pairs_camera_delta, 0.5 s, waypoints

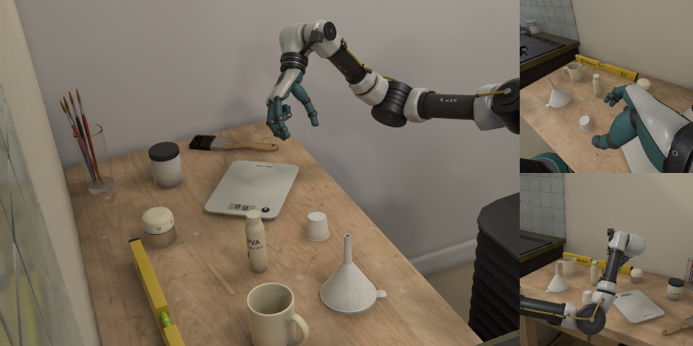R 90 -105 1483, 40 92 1, -81 36 -45, 71, tips 15 4 124, 24 90 125, 6 90 125, -10 41 66, -21 39 60. Camera 920, -8 -85 -52

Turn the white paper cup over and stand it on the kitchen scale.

position x=-5 y=+135 z=-2 rotation rx=-14.5 ry=+1.4 rz=-12.6 thumb thumb_x=+0 thumb_y=+0 thumb_z=+0 index index_x=+0 index_y=+1 index_z=+0 middle middle_x=+0 middle_y=+0 middle_z=+0 ring ring_x=+0 ring_y=+0 ring_z=-1 little little_x=+0 little_y=+0 little_z=+0
